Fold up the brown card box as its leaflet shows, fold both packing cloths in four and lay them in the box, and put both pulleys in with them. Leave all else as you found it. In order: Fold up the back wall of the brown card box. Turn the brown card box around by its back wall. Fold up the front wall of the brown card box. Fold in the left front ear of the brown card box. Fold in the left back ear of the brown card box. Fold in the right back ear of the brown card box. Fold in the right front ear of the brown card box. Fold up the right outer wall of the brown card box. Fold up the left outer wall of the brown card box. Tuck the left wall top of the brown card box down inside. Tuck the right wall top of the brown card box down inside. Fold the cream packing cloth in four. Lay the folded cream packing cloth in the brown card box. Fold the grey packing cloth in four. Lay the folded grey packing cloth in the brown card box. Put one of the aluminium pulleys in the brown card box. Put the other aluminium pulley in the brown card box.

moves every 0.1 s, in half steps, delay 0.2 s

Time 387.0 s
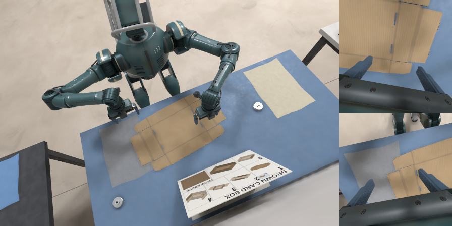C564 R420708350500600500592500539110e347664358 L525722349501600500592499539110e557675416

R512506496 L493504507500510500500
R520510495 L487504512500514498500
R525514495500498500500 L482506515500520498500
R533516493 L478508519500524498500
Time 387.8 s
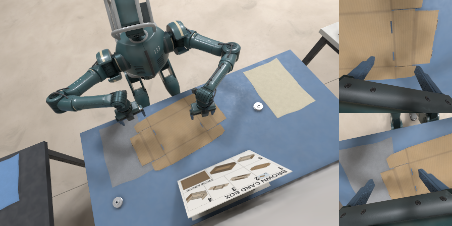C564 R431713347499600500591500541110e356663352 L518724355502600500599498512100e558677417

R541520490500498498500 L473510524500530498500
R541520490 L475510524500530498500
R541520490500498500500 L473510524498530498500
R541520490500498500500e541496486 L475510524498530500500e501498506
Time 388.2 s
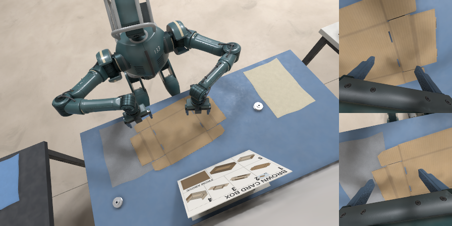C564 R439717346500600500591500542110e364664348 L513726359504600499600496492100e559678418

R541520490 L475510524500530500500
R539520491498498498500 L475508524500530498500
R539520491 L473510524500532498500
R541520492500498500500 L473510524500532498500
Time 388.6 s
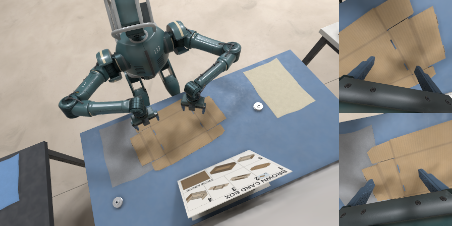C564 R447721344500600500590500543110e373664346 L508728364504600497595495470100e559678418

R541520490500498500500 L473510524500530498500
R541520490 L473510524500530498500
R541520490500498498500 L473510524500530498500
R541520490500496500500 L475510524500530498500
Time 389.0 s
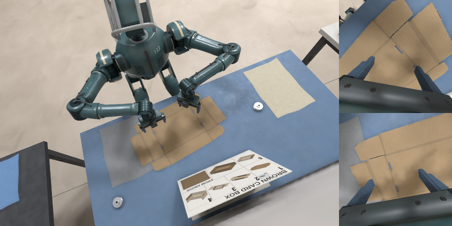C564 R456725342500600500590500544110e381665344 L502730369504600496586494449100e559679418

R539520491 L475510524500530498500
R541520490 L473510526500530498500
R541520490500498498500 L473510526500530498500
R541520490 L473510524500530500500
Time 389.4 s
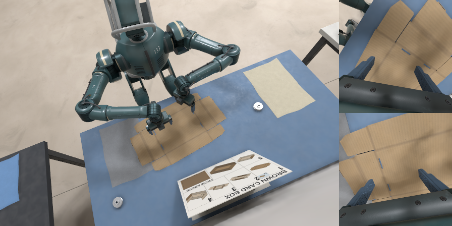C564 R465730340499600500589500546110e390668342 L497732375505600494573492432100e558680417

R537522493 L473512524500532500500
R524530495498498500500 L473510524500532498500e490498489
R508538499e512512498 L475512522500528498500e493496491
R500540500e504514497 L482522515500520498500
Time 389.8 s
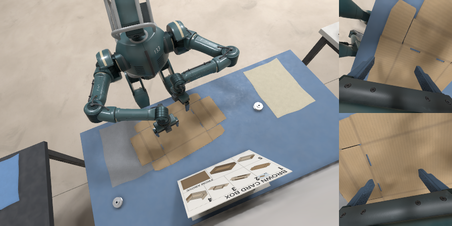C564 R472735338500600500588500547110e397671342 L491735380504600493555492417100e557680415

R500534500e502512498 L491536509500510500500
R500526500 L497538505
R500518500 L500530500500502500500
L500518500
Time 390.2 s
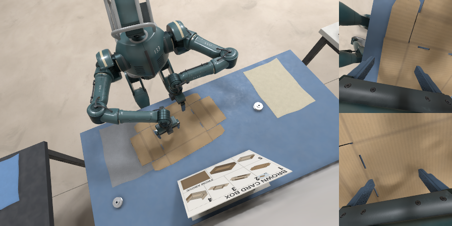C564 R472742338500600500588500547110e398673342 L488741382504600492547491412100e556683414

R500504500
hold
hold
R500504500 L500502500
R500508500 L500506500
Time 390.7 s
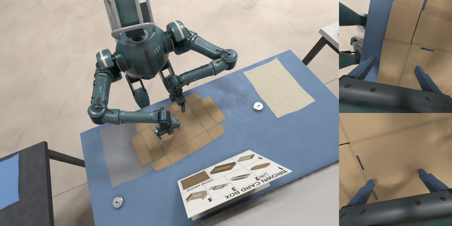C564 R472743338500600500588500547110e398674342 L488743382504600492546491412100e556684413

R500510500 L500510500
R500512500 L500512500
R500514500 L500514500
R500514500 L500514500
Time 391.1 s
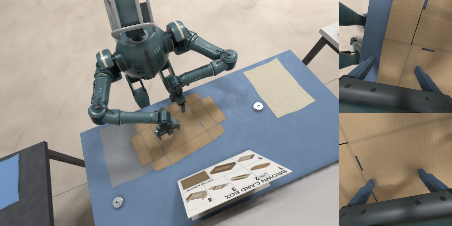C564 R472745338500600500588500547110e399675341 L488745382504600492546491412100e556685413

R500512500 L500510500
R500512498 L502508498
hold
L502508498
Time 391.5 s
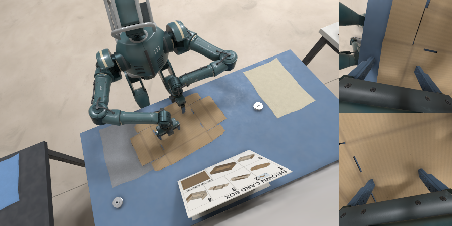C564 R472746338500600500588500547110e399676341 L488746382504600493546492412100e556686413

hold
hold
R500516500 L502506498500500502500
R500518498 L502504498505500503500
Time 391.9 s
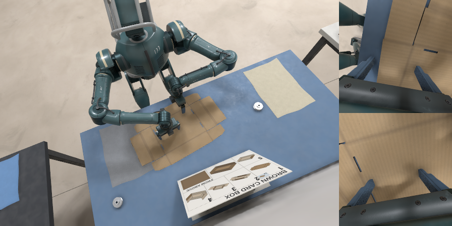C564 R472746338500600500588500547110e399676341 L488746382504600493546492412100e556686413

hold
hold
hold
hold
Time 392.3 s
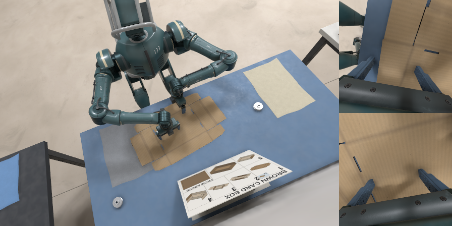C564 R472746338500600500588500547110e399676341 L488747382502600496546495412100e556687414

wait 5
L502504498
hold
hold
L502504498500500500497
L502504498500500500496
hold
L502502498498498498497
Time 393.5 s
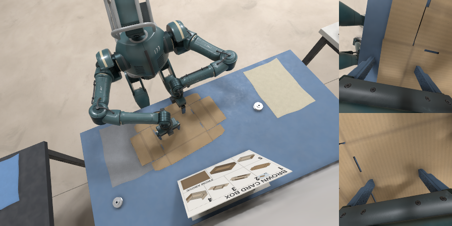C564 R472746338500600500588500547110e399676341 L488747382502600496546495411096e556687414

hold
L502502498500500500497
hold
L502502498500500500497
